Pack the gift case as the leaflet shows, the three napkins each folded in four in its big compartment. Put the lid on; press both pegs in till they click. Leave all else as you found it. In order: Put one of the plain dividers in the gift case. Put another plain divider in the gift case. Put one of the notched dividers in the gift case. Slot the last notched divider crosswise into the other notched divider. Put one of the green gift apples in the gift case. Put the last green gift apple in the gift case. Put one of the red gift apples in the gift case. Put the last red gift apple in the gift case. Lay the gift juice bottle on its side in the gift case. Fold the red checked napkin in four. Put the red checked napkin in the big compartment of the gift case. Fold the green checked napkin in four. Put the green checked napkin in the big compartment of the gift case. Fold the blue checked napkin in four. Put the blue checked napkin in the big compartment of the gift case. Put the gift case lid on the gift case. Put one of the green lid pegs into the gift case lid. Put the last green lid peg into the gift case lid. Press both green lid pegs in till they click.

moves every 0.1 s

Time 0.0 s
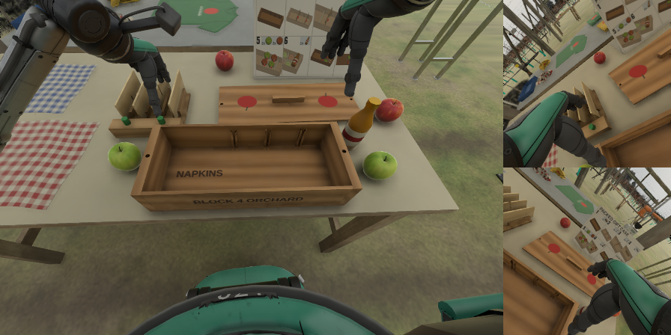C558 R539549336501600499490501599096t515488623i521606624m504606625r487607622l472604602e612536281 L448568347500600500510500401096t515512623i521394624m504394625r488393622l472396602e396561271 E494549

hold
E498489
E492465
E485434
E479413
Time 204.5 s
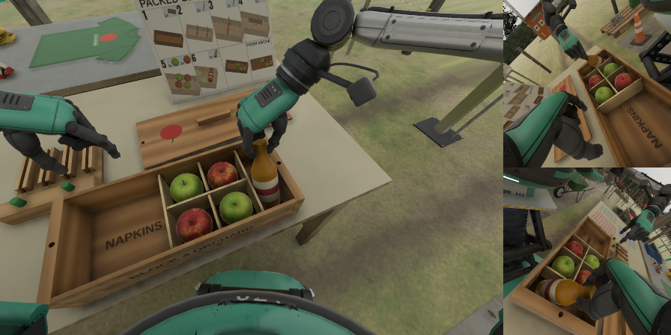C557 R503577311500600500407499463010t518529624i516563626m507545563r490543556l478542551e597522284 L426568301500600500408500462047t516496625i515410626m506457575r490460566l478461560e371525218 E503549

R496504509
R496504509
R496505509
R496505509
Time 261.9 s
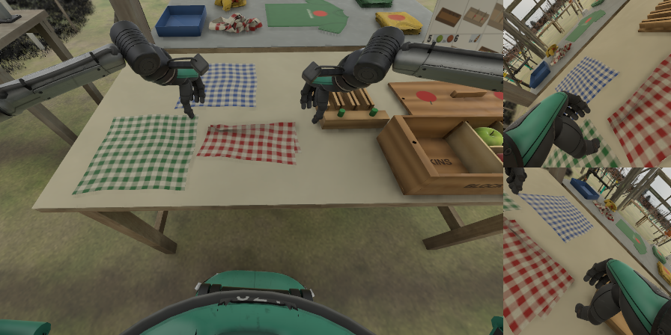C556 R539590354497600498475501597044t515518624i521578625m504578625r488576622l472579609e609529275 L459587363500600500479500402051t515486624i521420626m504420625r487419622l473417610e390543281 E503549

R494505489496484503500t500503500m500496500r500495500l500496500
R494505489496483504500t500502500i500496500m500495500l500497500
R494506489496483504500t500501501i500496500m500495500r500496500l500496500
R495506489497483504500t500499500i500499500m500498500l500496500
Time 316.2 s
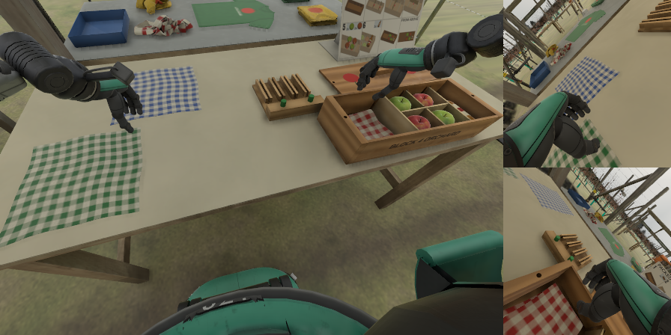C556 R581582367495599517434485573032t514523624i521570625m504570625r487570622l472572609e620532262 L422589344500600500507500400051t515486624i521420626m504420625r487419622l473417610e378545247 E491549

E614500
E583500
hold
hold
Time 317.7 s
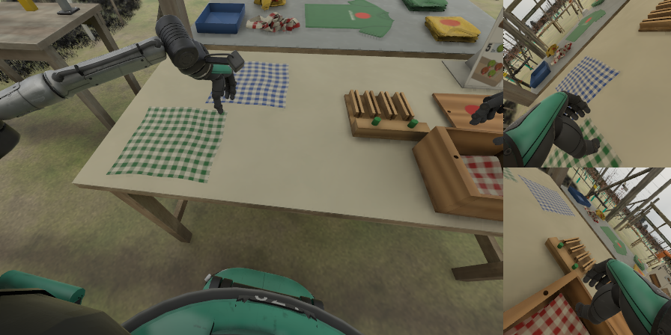C556 R621575323502599512473489596041t515519624i521575625m504575625r487575622l472577609e625527212 L476584364500600500466500406051t515486624i521420626m504420625r487419622l473417610e397540293 E511549

R455491508493505502500t500497500i500503500m500503500r500503500l500503500 L497499499
R454491508494505502500 L497499499
R453494508495504502500t500498500i500502500m500502500r500502500l500502500e501494521 L497499500
R452496508496504501500t500498500i500502500m501502500r500502500l500502500e499492523 L497499500t500501500i500499500
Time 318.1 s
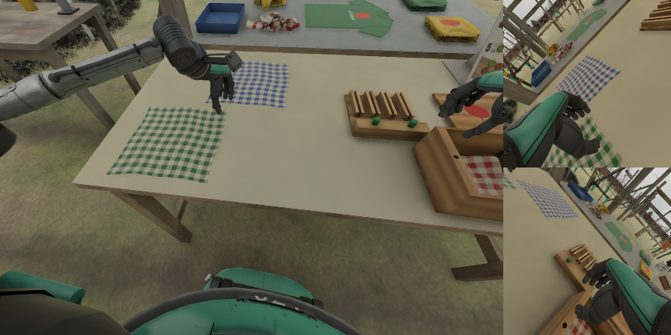C556 R603572326500600503479497598047t515516624i521578625m503578625r487578622l472580609e625526219 L475584364500600500467500406051t515486624i521420626m504420625r487419622l473417610e396540293 E511549

R451500509497504501500e498492526 L494499499500499500500
R449504508498504501500t500498500i500502500m500502500r500502500l500502500 L490500498m500499500r500499500l500499500
R448507508499504500500m500501500l500501500 L485501498500499500500
R448506508500503500500t500498500m500501500l500501500 L480501498500498500500t500501500i500499500m500499500
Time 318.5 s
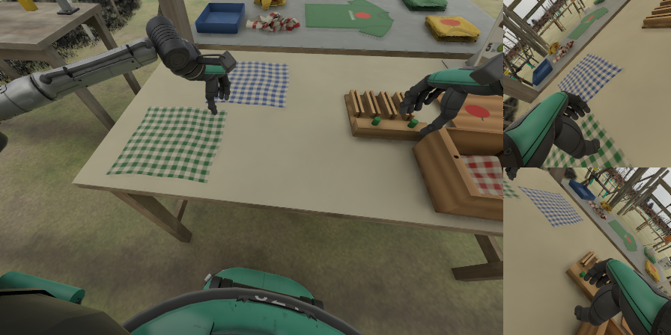C556 R583573329500600500485500599051t515514624i521580625m504580625r487580622l472582609e624523229 L472584364500600500468500405053t515487624i521419626m504419625r487419622l473416610e394540291 E511549

R448507508500503500500i500501500 L475502497
R448507508500503501500i500501500m500501500r500501500l500501500e490495535 L472502497500498500500t501502500m500499500r500499500l500499500
R447508508500504501500e486494539 L471502497500498500500
R448507508501504500500t500499500i500501500m500501500r500502500l500502500e483495540 L471503497500497500500t500501500i500499500m500499500r500499500
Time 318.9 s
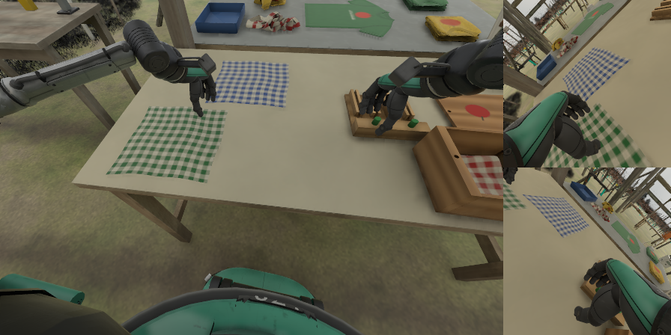C556 R562576332500600500489500599053t515513624i521581625m504581625r487581622l472583609e620521243 L461585363500600500471500404055t515488624i521418626m504418625r487418622l473415610e388538285 E511549

R448508508501503500500i500501500m500501500e480498541 L471502497500497500500
R448508507500503500500t500498500i500502500m500502500e477498541 L471503497t500501500i500499500m500499500r500499500l500499500
R448507508500504500500e474500541 L471503497500498500500
R448506508500504501500r500501500l500501500e468499541 L471502497500497500500t500501500i500499500m500499500r500498500
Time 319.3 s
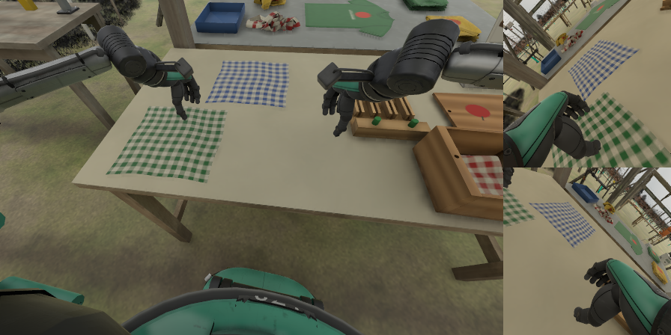C556 R541579335500600500494500600056t514511624i521582625m504583625r487583622l472585609e611520260 L449586361500600500474500403057t515489624i521417626m504417625r487417622l472414610e382536277 E511549

R448508508500503501500e467500538 L471503496
R448507508501503500500t501499500i500501500m500501500r500502500e464501536 L471502497500498500500t500501500i500499500m500499500
R448507507501503500500e459502535 L471503497500498500500
R448507507500504500500t500498500i500502500m500502500l501501500 L471502497500497500500t500501500i500499500m500499500l500499500
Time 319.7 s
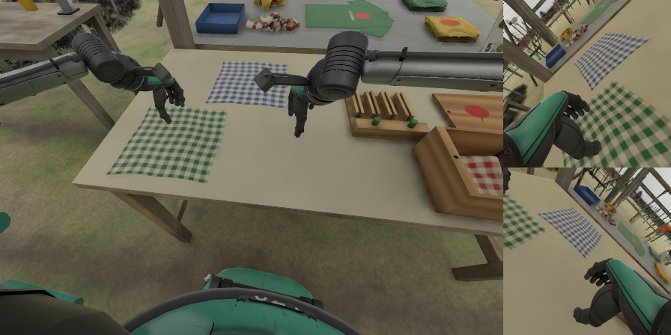C556 R521582339500600500499500600058t515511624i521583625m504583625r487584622l472586609e596521275 L438587360500600501477500403059t515490624i521416626m504416625r487416622l472414610e378533270 E511549

R448508508500503500500 L471502497499497500500
R448507508500503500500t500498500r500501500l500501500 L471502497t500501500i500499500m500499500r501499500l500499500
R449507508501503501500l500501500e451506522 L471502497500498500500
R449507508501504501500i500501500m500501500e450504518 L471502497500497500500t500501500i500499500m500499500r500499500l500499500
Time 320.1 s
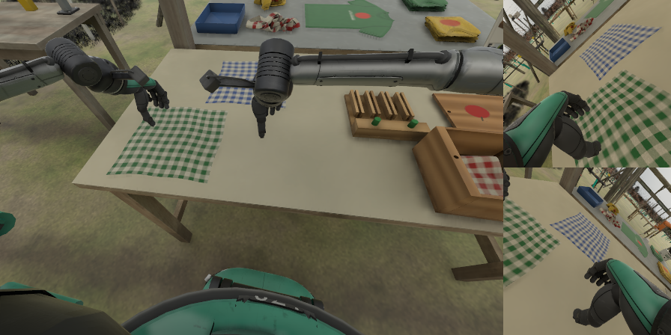C556 R500586342500600500504500600061t515509624i521585625m504585625r487585622l472587609e578524285 L426588359500600500480500402060t515491624i521416626m504415625r488415622l472412609e375531264 E511549

R450508507501504500500 L471503497500497500500t500501500
R451508507500503500500 L471503497500497500500
R456509506500503500500e455519506 L473504497
R461510506e461526502 L475506497500498500500
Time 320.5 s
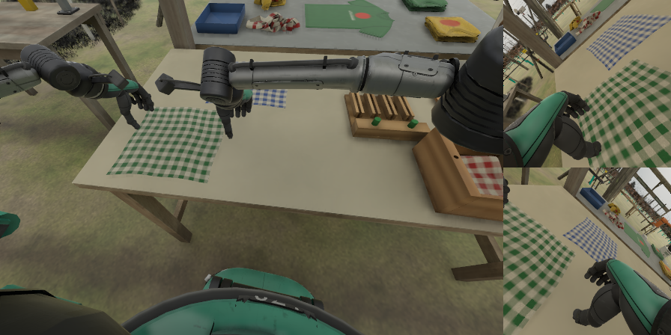C556 R481589345500600500509500600062t515508624i521585625m504586625r487585622l472588609e558528290 L415589358500600500484500401061t515492624i521415626m504415625r487414622l472412609e373528259 E511549

R469514505501502501500e468529499 L480509497500498500500
R476516505501502501500e473526497 L484512497
R481517504501502500500e476523496 L489515498500499500500
R482516503e477517496 L491517498
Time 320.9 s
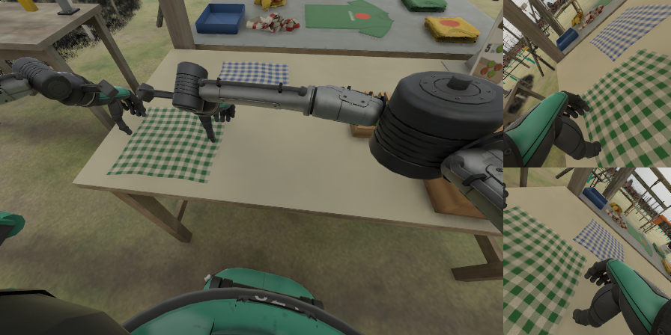C556 R470595347500600500511500599062t515508624i521585625m504586625r487585622l472588609e546538289 L408594357500600500486500401061t515492624i521415626m504415625r487414622l472412609e373527256 E511549

R484515503500501500500e480512496 L493516498500499500500
R486512503e483511495 L494513498
R491509501e488512495 L495510498
R494506500501501500500e492510496 L497506499
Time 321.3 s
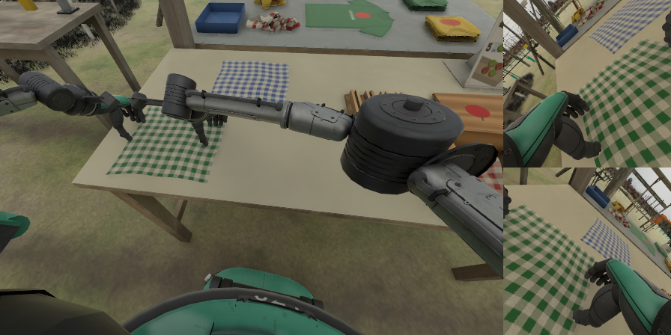C556 R464600348500600500512500599062t515508624i521585625m504586625r487585622l472588609e538543287 L405600356500600500487500401061t515492624i521415626m504415625r487414622l472412609e373528256 E511549

hold
L500501500
hold
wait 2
R500501500 L500500499
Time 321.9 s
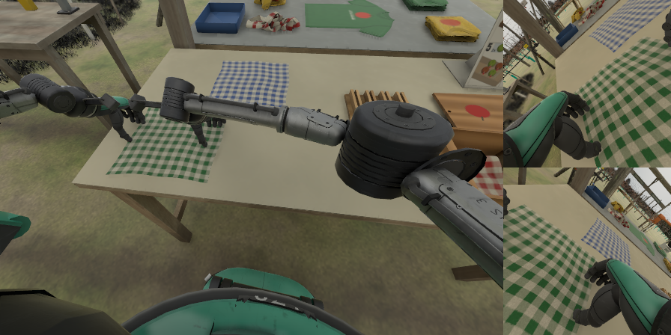C556 R463601348500600501513499599062t515508624i521585625m504586625r487585622l472588609e537544287 L405601356500600500487500401061t515492624i521415626m504415625r487414622l472412609e373528256 E511549

R500503500 L500502499
R501506501 L500504499
R502507501 L501506500
R502508501 L501507500
